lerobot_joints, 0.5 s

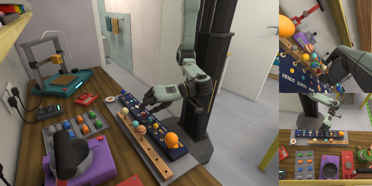R joints -65 5 90 -73 -87 63, 477 294 104, 49 -42 -76, 84 -1 55, 22, tips 20 27 148, 20 85 150, 8 51 86, -13 48 78. Torso joints 694. Camera 711 796 520, -32 -80 -51, -92 38 -2
{"j1.pos": -64.8, "j2.pos": 4.7, "j3.pos": 90.2, "j4.pos": -73.5, "j5.pos": -87.1, "j6.pos": 62.8, "grip.pos": 19, "thumb_x.pos": 19.6, "thumb_y.pos": 27.0, "thumb_z.pos": 148.5, "index_x.pos": 20.0, "index_y.pos": 85.0, "index_z.pos": 149.8, "middle_x.pos": 8.4, "middle_y.pos": 51.0, "middle_z.pos": 86.4, "ring_x.pos": -13.4, "ring_y.pos": 48.3, "ring_z.pos": 78.1, "t1.pos": 694.1}

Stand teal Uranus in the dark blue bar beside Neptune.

{"j1.pos": -59.6, "j2.pos": 23.4, "j3.pos": 71.6, "j4.pos": -67.6, "j5.pos": -96.7, "j6.pos": 53.3, "grip.pos": 20, "thumb_x.pos": 19.8, "thumb_y.pos": 27.0, "thumb_z.pos": 148.5, "index_x.pos": 19.9, "index_y.pos": 85.2, "index_z.pos": 149.8, "middle_x.pos": 7.9, "middle_y.pos": 51.6, "middle_z.pos": 89.0, "ring_x.pos": -13.4, "ring_y.pos": 48.3, "ring_z.pos": 79.4, "t1.pos": 694.1}
